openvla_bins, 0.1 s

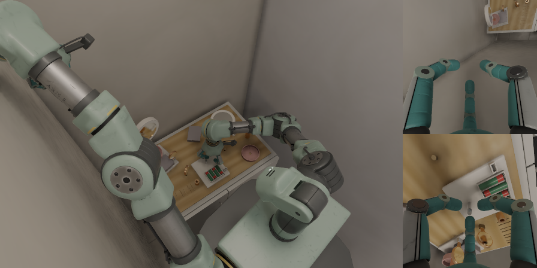R 51 107 1319, 2 52 85, -41 78 -47, 28, tips 0 -22 133, 19 11 133, -19 11 133. L -314 -129 659, -12 9 99, 84 54 5, 40, tips 0 28 147, 24 -14 146, -24 -14 147. Base. Camera 1265, -2 -52 -86

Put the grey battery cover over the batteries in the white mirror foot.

128 128 128 128 128 128 51 128 128 128 128 128 128 128 128 128 128 128 128 128 128 128 72 128 128 128 128 128 128 128 128 128 128 128 128
